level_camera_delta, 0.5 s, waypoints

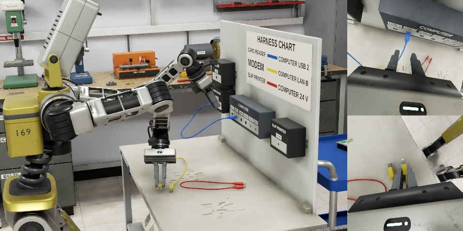R -73 690 1714, -3 86 -50, -100 0 6, 12. L 140 457 1917, 49 87 10, 25 -3 -97, 31. Base. Camera 1514, -1 25 97, 100 4 0

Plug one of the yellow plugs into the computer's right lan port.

R500457506500500500488 L500500500 B500500500
